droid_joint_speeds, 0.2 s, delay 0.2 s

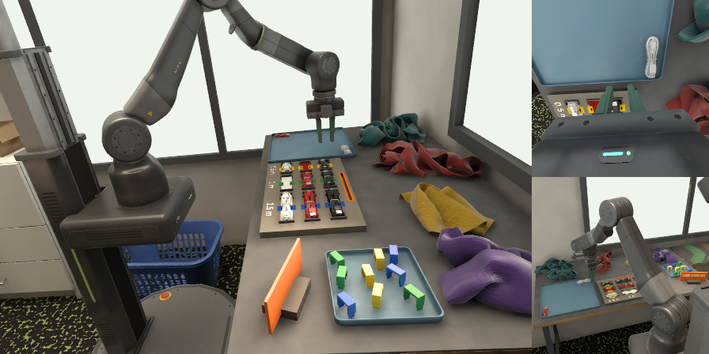R joints -27 48 72 0 60 -64, 602 203 76, 0 -1 -100, 100 3 0, 26. Torso joints 422. Base. Camera 510 -841 433, -10 90 -41, 99 6 -11

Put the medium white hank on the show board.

[-0.02, 0.25, -0.48, 0.00, 0.22, 0.00, 0.76, 0.000, 0.000, 0.000, 0.00]
